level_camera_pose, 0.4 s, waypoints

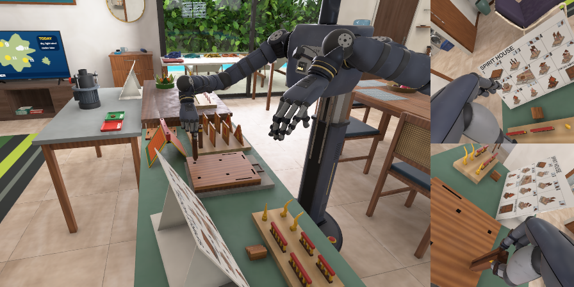R -86 445 975, 0 100 0, 23 0 -97, 6, tips 16 32 124, 17 60 126, 6 45 62, -11 43 56, -22 42 51. L 195 250 596, 0 100 0, 85 0 52, 96, tips 15 12 123, 21 -106 124, 4 -106 125, -13 -107 122, -28 -104 102. Base. Camera 632, 0 44 90, 100 -1 0
R478611494500600500523500403006t500500500i500500500m500500500r500500500l500500500 L549562399500600500585500552096t500500500i500500500m500500500r500500500l500500500 B500500500

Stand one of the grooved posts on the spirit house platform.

R478612494499600499521499402000t502516495i501483493m500499501r501500500
